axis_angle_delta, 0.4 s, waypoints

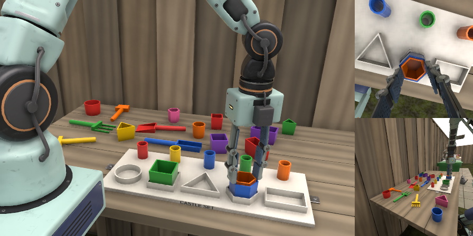R 280 -344 836, 0 1 -100, 50 -87 -1, 48. Base. Camera -315 -345 1202, 89 23 -39, 26 -97 1

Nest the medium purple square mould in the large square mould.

position: 0.0 0.0 0.9; rotation: -0.13 0.01 0.99 0.1; gripper: 6.0
base: 0.0 0.0 0.0
